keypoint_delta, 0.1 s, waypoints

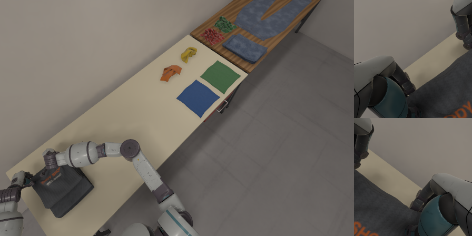R -804 1275 281, -3 100 2, -80 -4 60, 16, tips 22 38 152, 30 73 154, 6 76 154. L -932 1275 138, -3 100 2, 67 3 -74, 14, tips 22 -38 153, 29 -72 154, 6 -72 153. Base. Camera 2178, 2 90 43, 100 -2 0

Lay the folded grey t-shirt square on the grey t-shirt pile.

R481500519490499509515501490t500507498i500496498m500497499 L480500518493500507511501488t501491498i500505498m500502499 B500500500
